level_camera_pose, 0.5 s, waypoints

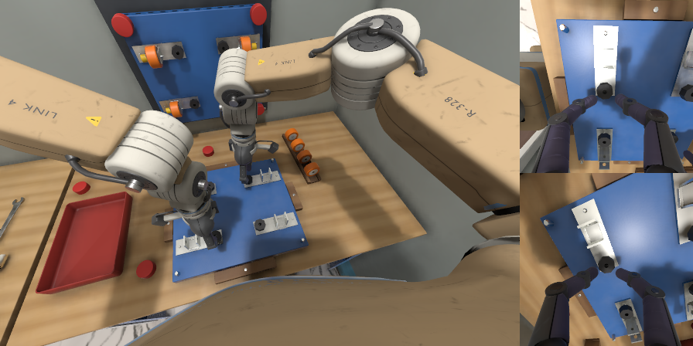R -38 476 340, 1 100 1, -16 1 -99, 26, tips 0 -20 146, 0 22 147. L -121 473 157, 1 100 0, -30 0 95, 26, tips 0 21 146, 0 -22 147. Base. Camera 555, 0 81 58, 100 0 0
R490619335501600501484501401026t500500500i500500500 L470618289501600500470500595026t500500500i500500500 B500500500

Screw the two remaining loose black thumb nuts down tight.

R490619335501600501484501401000t500534482i500453474 L467615299500600500413500550002t500493499i500508498
